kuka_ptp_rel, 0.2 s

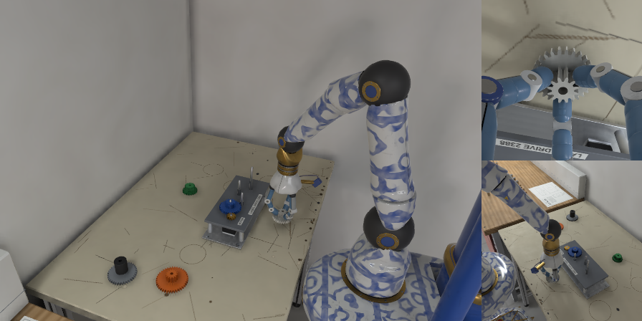R joints 9 9 -29 133 7 39 -110, 311 -190 54, 0 0 -100, 39 92 0, 21, tips 0 -17 146, 17 10 146, -16 10 146. Torso joints 504. Base. Camera 293 730 785, 14 -84 -52, -98 -19 4

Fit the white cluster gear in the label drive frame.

PTP_REL {A1 -2.12, A2 -1.76, A3 0.11, A4 -5.66, A5 -1.84, A6 7.00, A7 8.05}
GRIP(6.3)
